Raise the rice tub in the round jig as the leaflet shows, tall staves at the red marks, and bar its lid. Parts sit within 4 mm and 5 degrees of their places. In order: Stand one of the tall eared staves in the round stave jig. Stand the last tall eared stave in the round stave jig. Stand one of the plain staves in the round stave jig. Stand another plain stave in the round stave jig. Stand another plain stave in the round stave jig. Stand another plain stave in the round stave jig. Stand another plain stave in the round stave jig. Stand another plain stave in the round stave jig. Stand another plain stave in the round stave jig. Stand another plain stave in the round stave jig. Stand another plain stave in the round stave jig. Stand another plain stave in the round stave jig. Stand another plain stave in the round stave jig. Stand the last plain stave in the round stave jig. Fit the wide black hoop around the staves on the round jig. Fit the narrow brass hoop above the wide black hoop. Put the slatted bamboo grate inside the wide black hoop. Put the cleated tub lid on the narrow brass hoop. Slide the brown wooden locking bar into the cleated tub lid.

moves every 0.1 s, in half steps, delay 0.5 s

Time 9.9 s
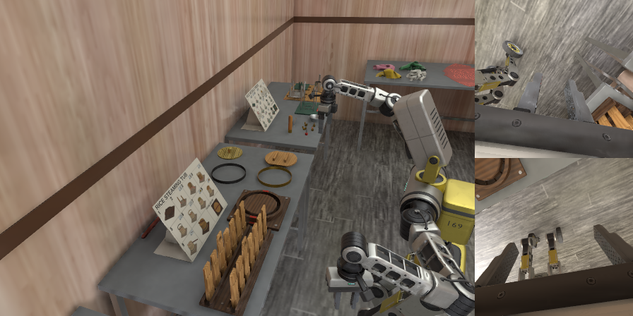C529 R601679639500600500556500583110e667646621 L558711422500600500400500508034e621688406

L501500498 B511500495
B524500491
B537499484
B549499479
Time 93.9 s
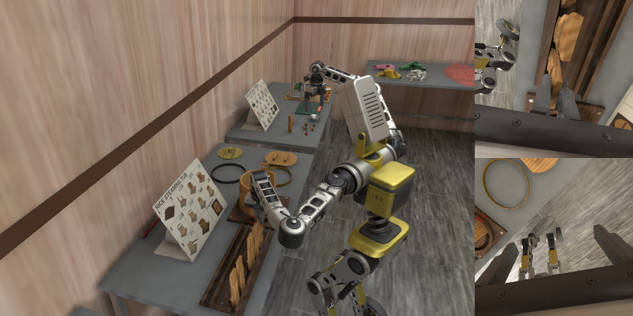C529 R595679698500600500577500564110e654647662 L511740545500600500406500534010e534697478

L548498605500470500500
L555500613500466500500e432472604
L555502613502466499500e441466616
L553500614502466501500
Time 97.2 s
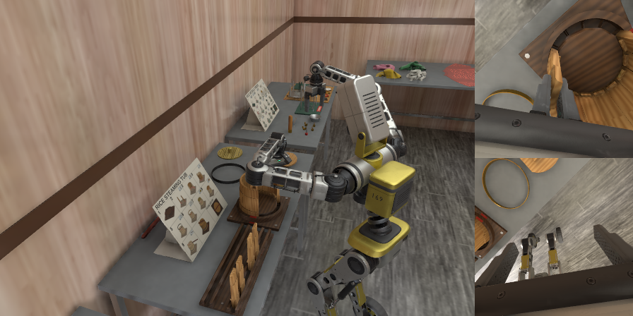C529 R595679698500600500577500564110e654647662 L537738620500600500405500468010e510685554

hold
hold
L500500500500500500524
hold
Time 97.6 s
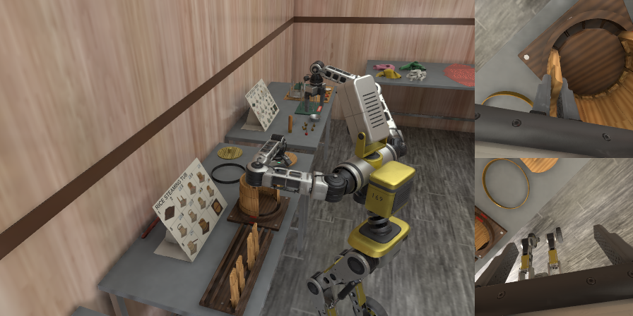C529 R595679698500600500577500564110e654647662 L537740620500600500405500468010e510687554

hold
hold
L501486502
L501458502
L500438500
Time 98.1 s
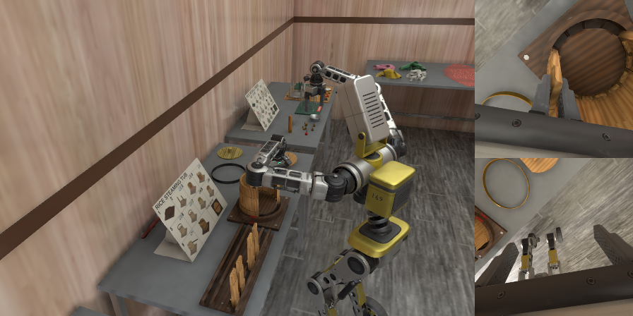C529 R595679698500600500577500564110e654647662 L537740620500600500405500468034e510687554

L499436498498502501500
L493452483498506501500
L486476456500510500500
L479492439500512500500
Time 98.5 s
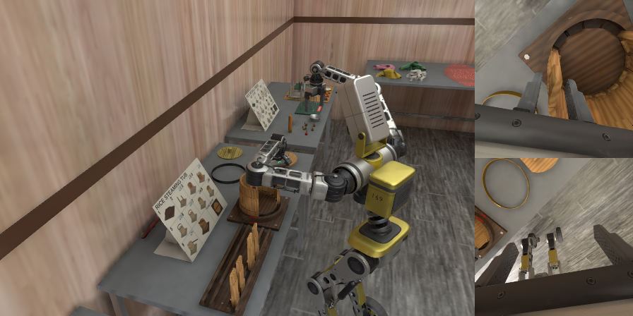C529 R595679698500600500577500564110e654647662 L537736620500600500405500468034e510685554

L478500438500514500500
L479502439500514500500
L478504436500514500500
L471504419500516500500e502508412
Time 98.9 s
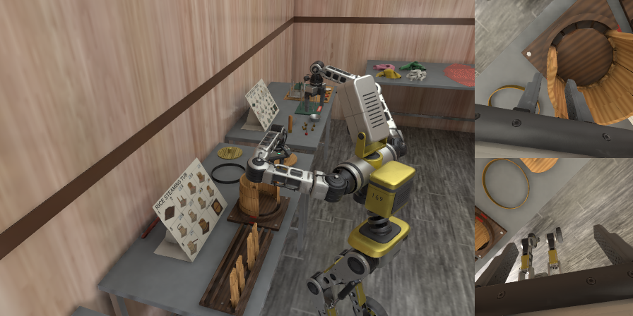C529 R595679698500600500577500564110e654647662 L536726616500600500404500472034e509681550

L465504398498520499500e510510387
L461504384498524499500
L458504381498526501500
L458504381500526500500
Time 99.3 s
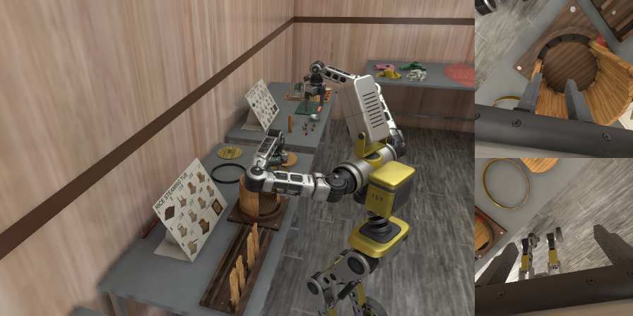C529 R595679698500600500577500564110e654647662 L531726602500600500402500482034e508683535

L458504381500526500500
L458504381498526501500
L459504383498524501500
L457504383498524499500
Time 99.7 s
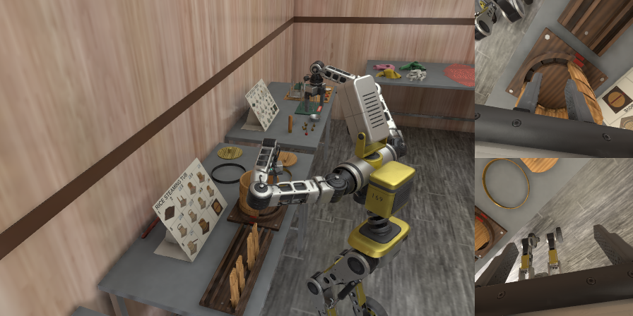C529 R595679698500600500577500564110e654647662 L523727579500600500400500499034e512688509

L457506385498524499500
L464504402498522501500
L475502426498516501500e550498463
L483502455498510501500e533486476
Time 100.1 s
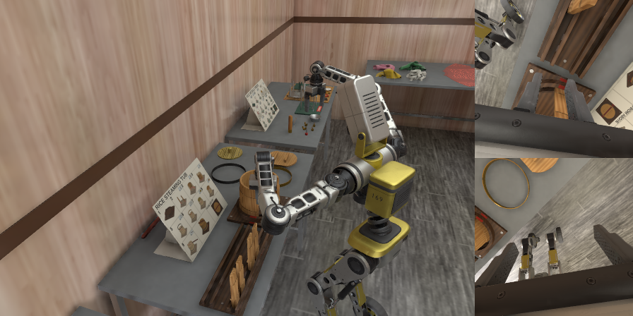C529 R595679698500600500577500564110e654647662 L514728554500600501402500518034e526694486

hold
L497500497
hold
hold
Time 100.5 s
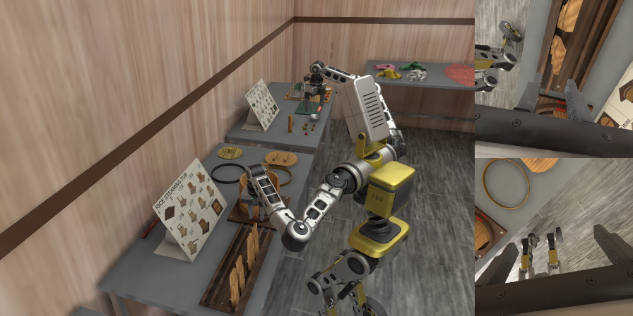C529 R595679697500600500577500564110e654647662 L507729533500600500406500533034e540697473

L500522500
L500546500e514486490
L500556500e517482487
L500550500e512490490
L501532502
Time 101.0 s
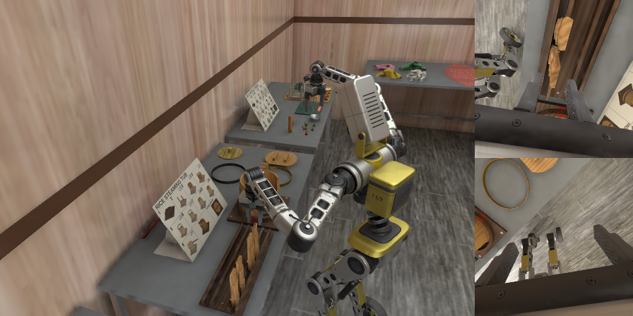C529 R595679698500600500577500564110e654647662 L506729530500600500406500535034e542696472

L500514500502498501466
L500504500
L500502500500500500500
hold
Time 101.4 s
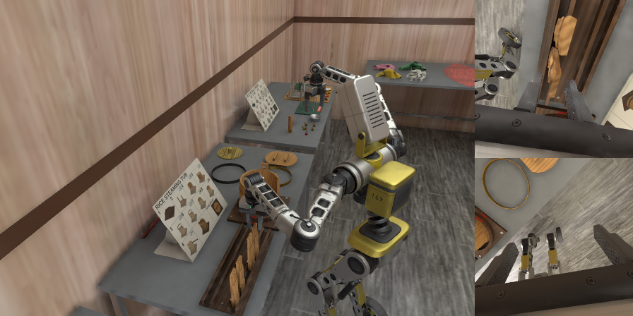C529 R595679698500600500577500564110e654647662 L506738530500600499406500534034e544694471

hold
hold
L500494500
L500464500
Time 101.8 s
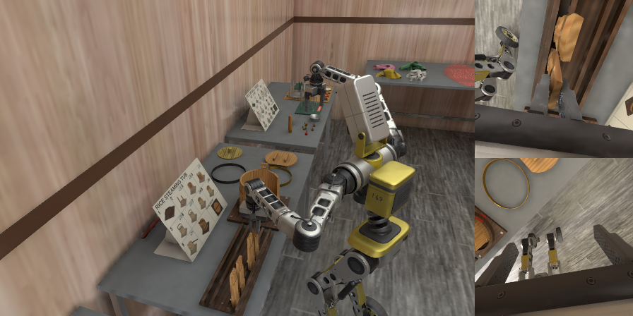C529 R595679698500600500577500564110e654647662 L506742530499600500406499534010e545694470

L501436504
L511442524500498500500
L524466549500496500500
L539486580500494500500
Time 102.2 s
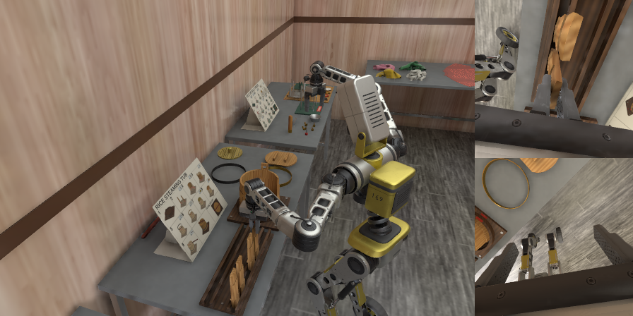C529 R595679698500600500577500564110e654647662 L506741531500600500406500534010e545694470

L550496604500490500500
L555500615500490500500
L558500617502490499500
L558500617502488499500
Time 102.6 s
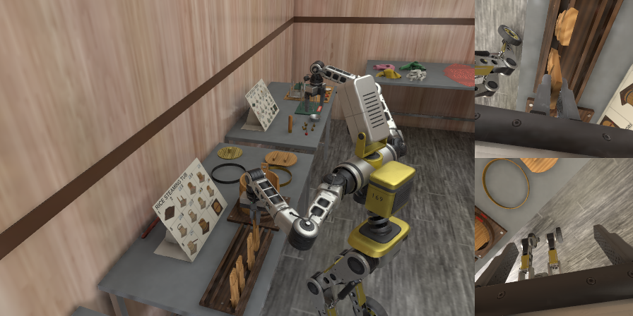C529 R595679698500600500577500564110e654647662 L508730536500600500405500533010e540693473

Re502500499 L558500617502488499500e425496625
L558502619502488499500e438490634
L558500617502488499500
L555500613500488500500
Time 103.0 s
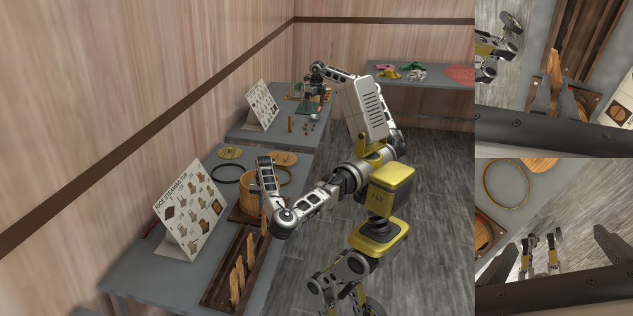C529 R595679698500600500577500564110e654647662 L520730559499600500403500526010e523692489

L548500605500490500500
L535502588502494499500
L518506570
L499508556502498499500
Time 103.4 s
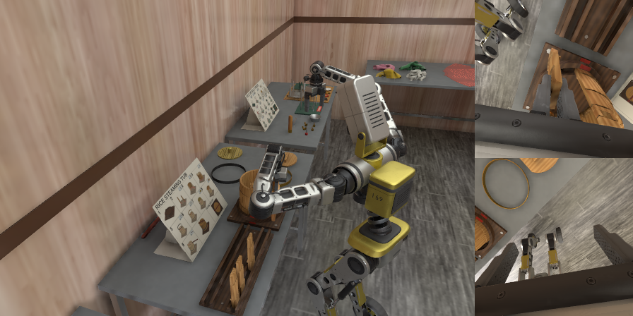C529 R595679698500600500577500564110e654647662 L532730584500600500402500518010e509691518

L492510546
L494506529
hold
hold
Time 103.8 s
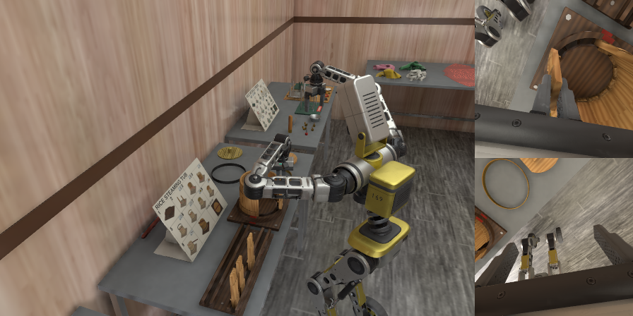C529 R595679698500600500577500564110e654647662 L540731603500600500401500513010e507691541

hold
hold
L498500501
L496504499
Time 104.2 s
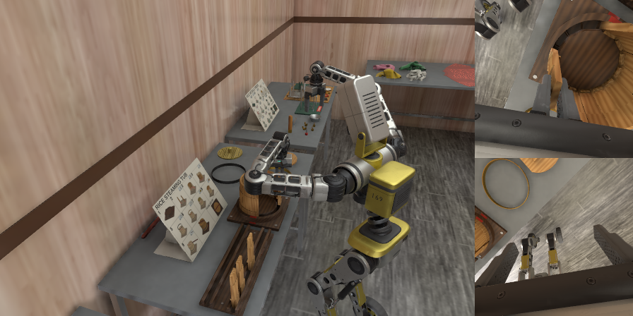C529 R595679698500600500577500564110e654647662 L539732610500600500401500512010e508691547

L494506500500502500500
L494510502
L496510501
L500512500
L500512500
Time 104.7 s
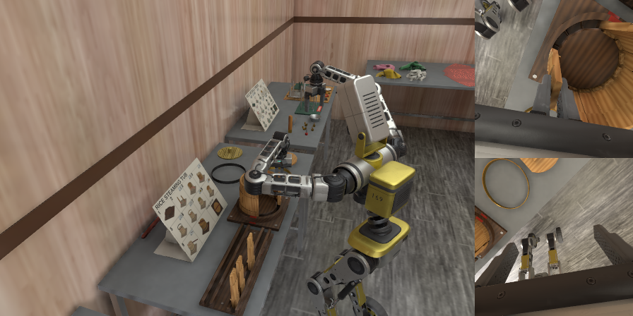C529 R595679698500600500577500564110e654647662 L539732610500600500401500512010e508691546

L500512500
L500512500
L502512499
L502510499
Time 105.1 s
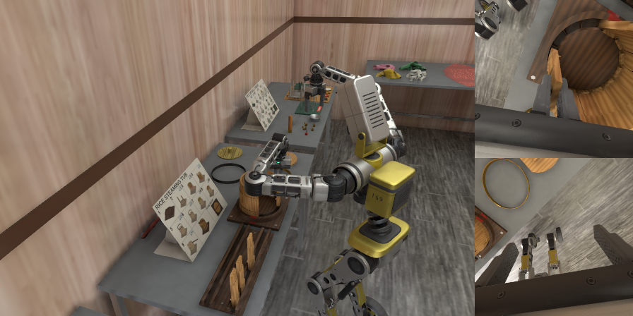C529 R595679698500600500577500564110e654647662 L538734610500600500401500513010e508692546

L500510500
L500512500
L500512500
L502510499
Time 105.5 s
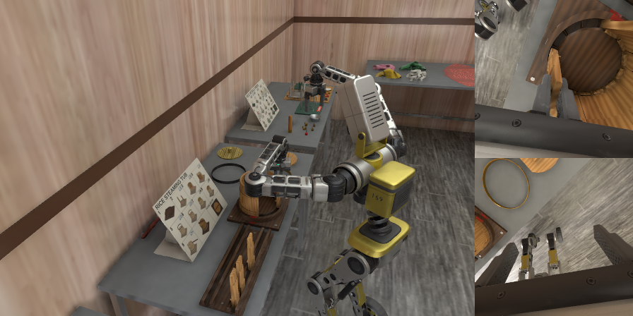C529 R595679698500600500577500564110e654647662 L538737610500600500401500513010e508694546

L502506499
L500502500
hold
hold
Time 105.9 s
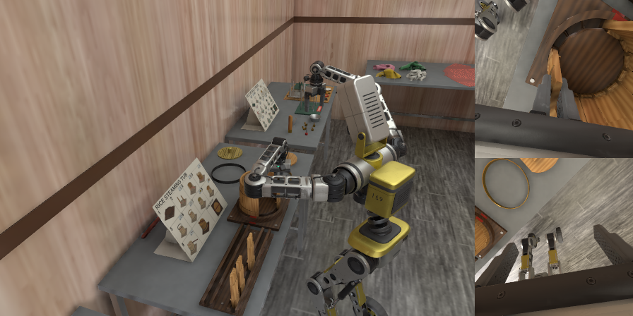C529 R595679698500600500577500564110e654647662 L538739610500600500401500513010e508695545

L500502500500500500524
hold
hold
hold
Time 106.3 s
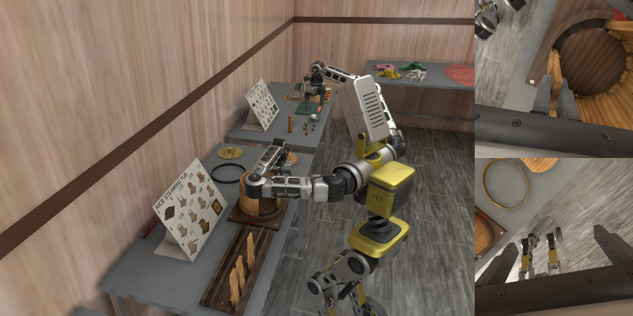C529 R595679698500600500577500564110e654647662 L538740610500600500401500513010e508695545

L500484500
L500458500
L498442492
L496438478
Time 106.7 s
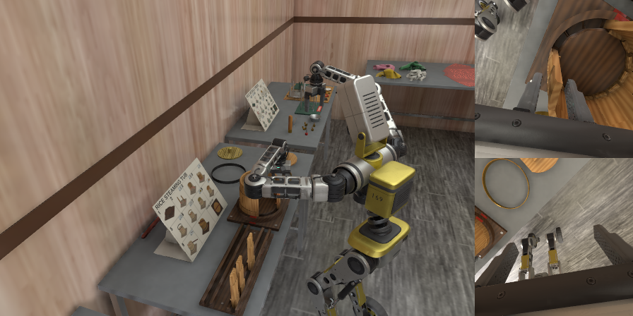C529 R595679698500600500577500564110e654647662 L538740610500600500401500513034e508695545

L495452466500502500500
L495474460
L489490445498504501500e497494445
L482494422498506501500e500498417
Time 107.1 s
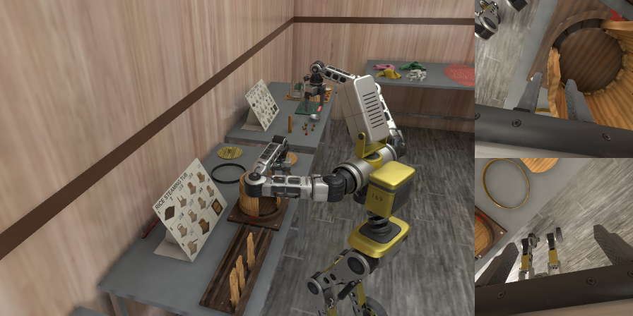C529 R595679698500600500577500564110e654647662 L538733609500600500401500513034e508692545

L474494401500506500500e509502392
L465498389499506498500e521510374
L458500387498508499500e533510366
L454504388498508501500
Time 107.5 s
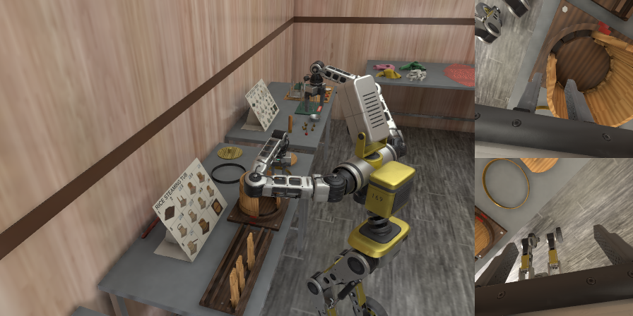C529 R595679698500600500577500564110e654646662 L537726600500600500401500515034e507689537

L450506389500508500500
L448508390500508500500
L448508390498508501500
L448506390498506501500e579510411
